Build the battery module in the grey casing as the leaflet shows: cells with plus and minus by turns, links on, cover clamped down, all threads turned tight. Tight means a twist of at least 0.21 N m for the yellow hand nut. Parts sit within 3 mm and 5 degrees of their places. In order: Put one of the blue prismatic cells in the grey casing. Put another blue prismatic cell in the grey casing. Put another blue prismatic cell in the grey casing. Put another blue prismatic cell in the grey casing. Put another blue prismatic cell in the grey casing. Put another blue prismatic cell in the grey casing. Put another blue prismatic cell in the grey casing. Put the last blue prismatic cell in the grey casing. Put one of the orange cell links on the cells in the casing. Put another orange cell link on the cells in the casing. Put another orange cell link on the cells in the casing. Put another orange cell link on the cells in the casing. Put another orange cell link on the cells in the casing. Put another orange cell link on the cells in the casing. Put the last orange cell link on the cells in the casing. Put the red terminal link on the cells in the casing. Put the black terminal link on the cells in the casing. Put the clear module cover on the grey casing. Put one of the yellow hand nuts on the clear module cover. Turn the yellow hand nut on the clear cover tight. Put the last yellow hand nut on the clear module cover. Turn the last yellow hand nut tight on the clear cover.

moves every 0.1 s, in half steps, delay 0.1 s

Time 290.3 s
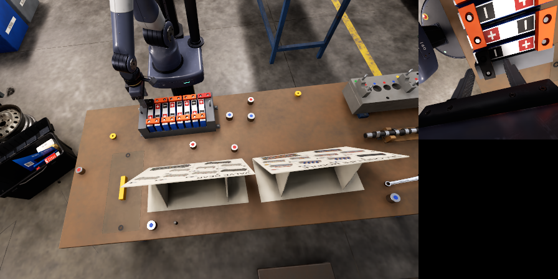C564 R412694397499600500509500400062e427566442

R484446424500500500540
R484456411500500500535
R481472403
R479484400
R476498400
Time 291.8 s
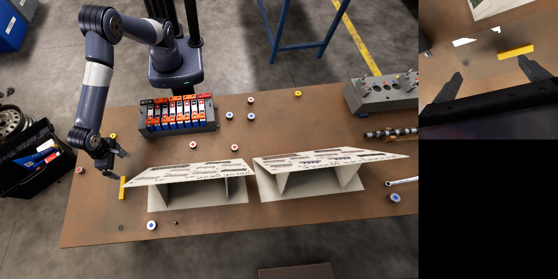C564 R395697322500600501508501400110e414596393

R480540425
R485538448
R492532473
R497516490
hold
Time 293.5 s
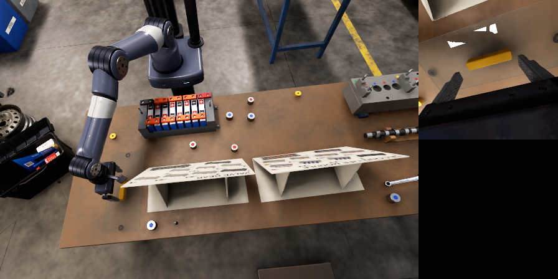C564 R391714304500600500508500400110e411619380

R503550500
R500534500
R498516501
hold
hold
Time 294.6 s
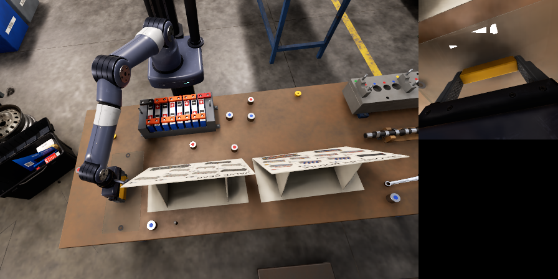C564 R392724304500600500507500400100e411626377

R500498503500500500490
R498498501500500500490
hold
hold
R501498502
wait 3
R500482503
R500462503
R500432500
R501410502
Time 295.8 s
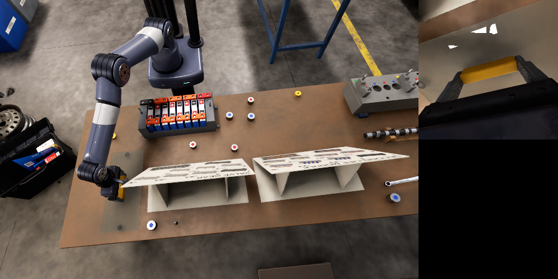C564 R392720304500600500507500400100e411624378

R501396502
R500392503
R500392503
R500390503
R500392503
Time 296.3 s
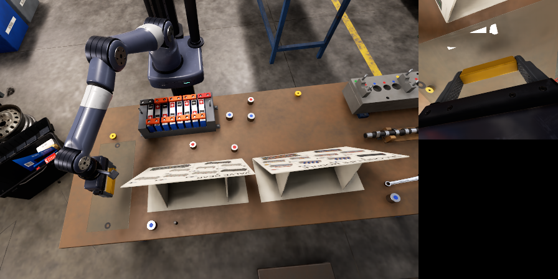C564 R392696304500600500507500400100e412611383

R500392503
R501394502
R502394503
R505392509500504500500
R509404521500508500500
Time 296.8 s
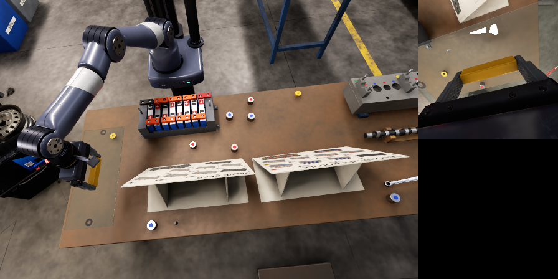C564 R392664304500600500507500400100e413606386

R519434544500516500500
R528462566500524500500
R539480584500530500500
R542492591500532500500
R544502590500534500500
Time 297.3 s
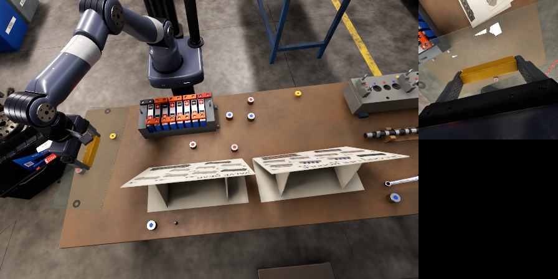C564 R398649317500600500489500401100e418588400

R544508587500536500500
R545516579502536499500
R545522571502536499500
R546528563502536499500
R545528561500534500500
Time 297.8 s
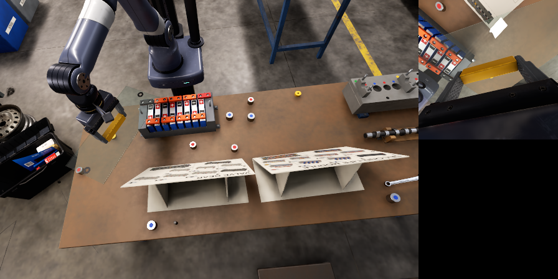C564 R409652337500600500459500409100e425573421

R546528560500534500500
R545528561502536499500
R546530560502536499500
R545530559500536500500
R545530561500534500500
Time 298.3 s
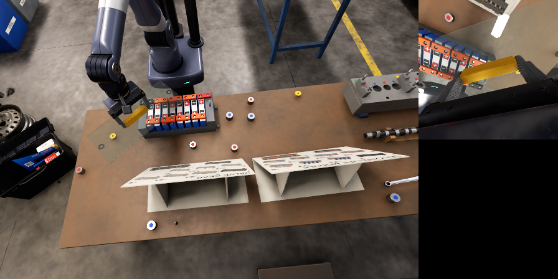C564 R423662355500600500428500431100e430568433

R545528561500534497500
R545528559500536497500
R544528557500536500500
R545530559500534500500
R545530561502534499500
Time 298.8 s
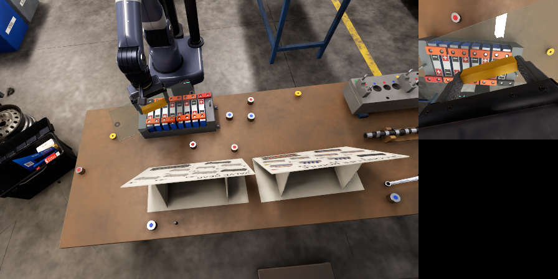C564 R436670372500600500408499460100e433565443

R542532558502534499500
R541536554500534500500
R530538540499524498500
R517536522500512497500
R506524511502506499500
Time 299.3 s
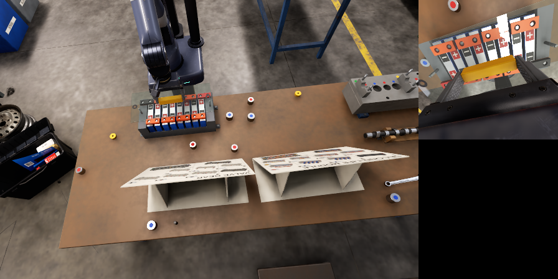C564 R447681387500600499401499489100e435564448

hold
hold
hold
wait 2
R499498498
hold
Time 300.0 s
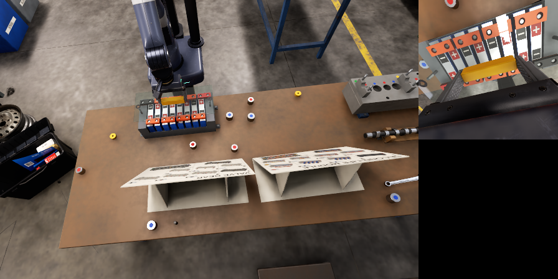C564 R448684388500600500400500492100e436565446

hold
hold
R497500500
R494504499504500502500
R494508499507500502500
R496508501
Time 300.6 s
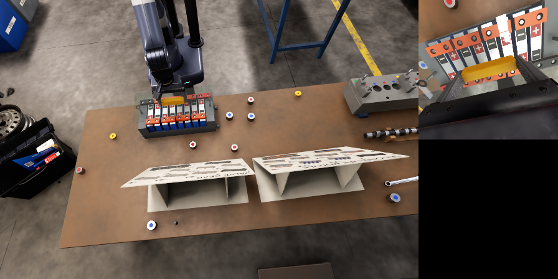C564 R448685388499600501400499492100e436565444

R497508502
R498508501
R498508501
R497508500
R497508500
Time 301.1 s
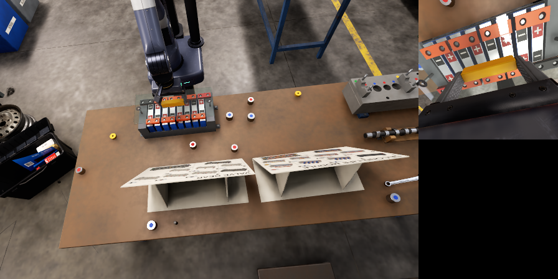C564 R447688388499600503400499492100e437566441

R497508500
R497508500
R497508500
R497510500501500502500
R497510500
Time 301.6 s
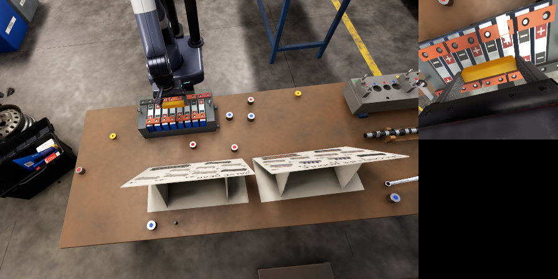C564 R447691388499600503400500492100e437566438

R497508500
R498498501
hold
hold
hold
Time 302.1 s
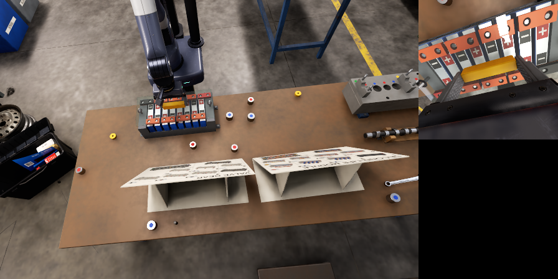C564 R447692388499600504400500492100e437567437

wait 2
R497496500
R497492500
R497490500498502501500
R497496500497502502500
R499502498496500501500
R499504498
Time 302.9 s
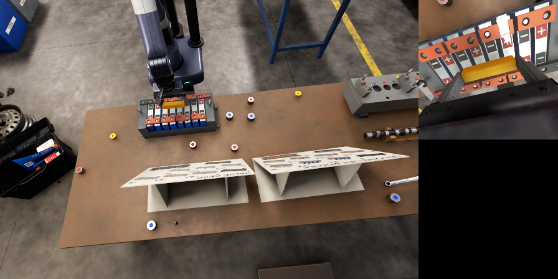C564 R447692388498600502400499492100e437566438

R497506500
R497508500
R500498500500500500500
R498498501500500503500
hold
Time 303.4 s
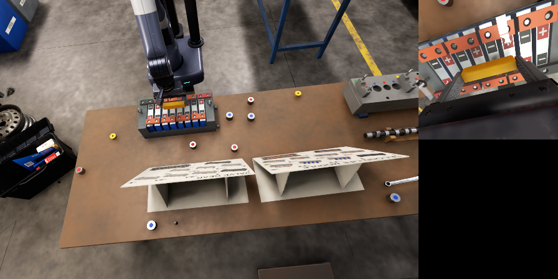C564 R447692388499600502400500492100e437567438

hold
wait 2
R497496500500502500500
R498492501498502501500
R498490501
R498496501
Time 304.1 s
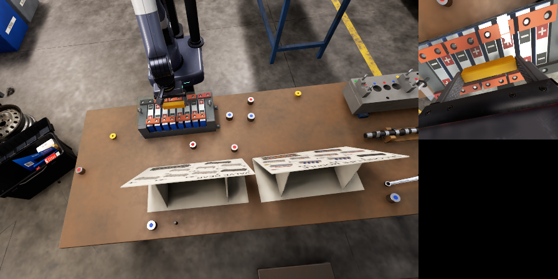C564 R447692388498600502400498492100e437566438

R498504501499502498500
R500508500
R500508500
R498506501
hold
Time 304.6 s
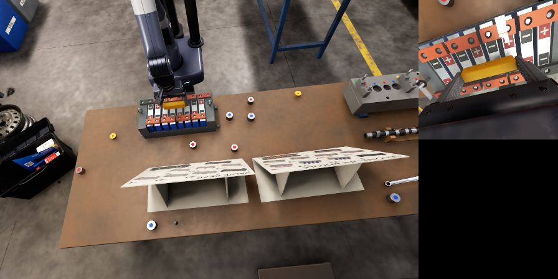C564 R448693388501600501400501492100e437566438

R498498501500500503500
hold
hold
hold
hold
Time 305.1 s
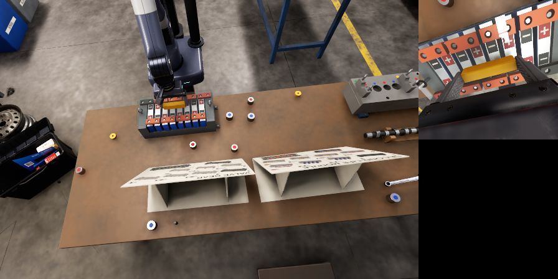C564 R448693388500600501400500493100e437566438

hold
R497494500498500501500
R497490500
hold
R498498501498500501500
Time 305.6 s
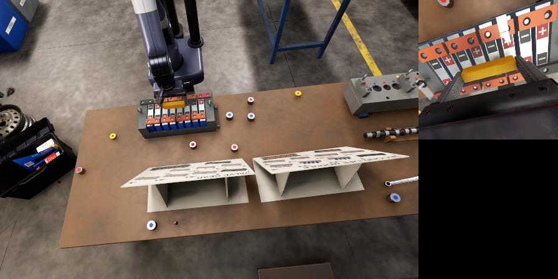C564 R448692388499600500400499492100e437566439

R498504501
R498506501
R498504501
hold
hold
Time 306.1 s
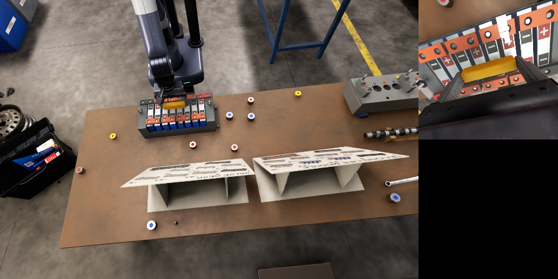C564 R448693388499600499400499492100e437566438

hold
hold
R499500498500500503510
hold
R498500501
hold
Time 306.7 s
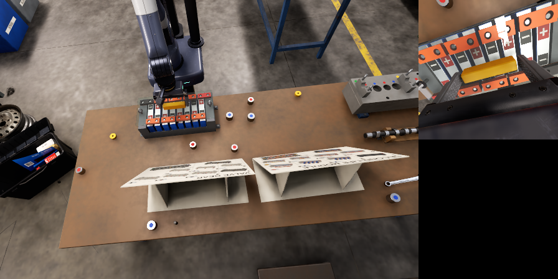C564 R448693388498600499400498492110e438567438

R498500501
hold
hold
R504482502
R512464503500496500500
R536452510500486500500
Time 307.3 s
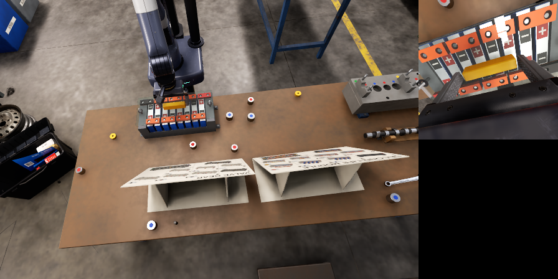C564 R448691388498600499400498492110e438566439

R558446516502478499500
R576446520502474499500
R587450521502470499500
R592458525502466499500
R597466524502466499500
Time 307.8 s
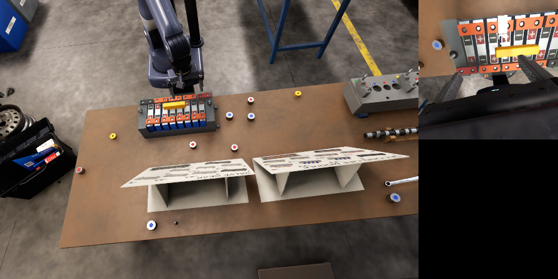C564 R467677393498600499405498469110e438564450

R598478523502464499500
R600490522502464499500
R603500522502464499500
R603512522500464497500
R599522520500464497500
